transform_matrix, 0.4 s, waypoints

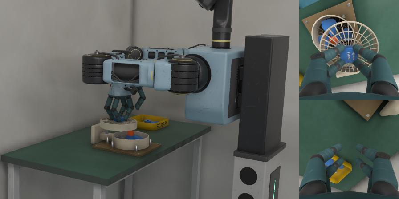R 529 -225 126, 0 0 -100, 79 61 0, 26, tips 19 -21 131, 19 21 131, -19 21 131, -19 -21 131. L 446 -2 126, 0 1 -100, 27 96 1, 14, tips 19 15 130, 19 -16 130, -19 -16 130, -19 16 130. Base. Camera -572 1534 532, 49 -85 -18, -86 -51 4
right matrix: -0.610 0.792 0.001 0.529 0.792 0.610 -0.002 -0.225 -0.002 -0.001 -1.000 0.126; gripper: 0.026; thumb: 0.019 -0.021 0.131; index: 0.019 0.021 0.131; middle: -0.019 0.021 0.131; ring: -0.019 -0.021 0.131
left matrix: -0.961 0.275 0.000 0.446 0.275 0.961 0.009 -0.002 0.003 0.009 -1.000 0.126; gripper: 0.014; thumb: 0.019 0.015 0.130; index: 0.019 -0.016 0.130; middle: -0.019 -0.016 0.130; ring: -0.019 0.016 0.130
base: 0.000 0.000 0.000

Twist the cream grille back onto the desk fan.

right matrix: -0.610 0.792 0.001 0.529 0.792 0.610 -0.003 -0.226 -0.003 -0.001 -1.000 0.126; index: 0.019 0.022 0.131
left matrix: -1.000 -0.016 -0.001 0.419 -0.016 1.000 0.002 -0.046 0.001 0.002 -1.000 0.100; gripper: 0.000; thumb: 0.019 -0.004 0.121; index: 0.019 0.013 0.114; middle: -0.019 0.012 0.115; ring: -0.019 -0.012 0.115
